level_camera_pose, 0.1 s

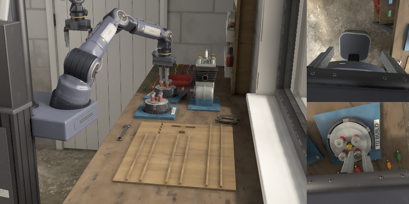R 56 573 2125, 0 100 0, -89 0 46, 18. L -347 377 1996, 0 100 0, 94 0 -33, 110. Base. Camera 668, 0 31 95, 100 0 0
R514643781500600500411500546018 L413594749500600500594500467110 B500500500

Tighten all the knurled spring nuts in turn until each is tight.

R514643781500600500411500546033
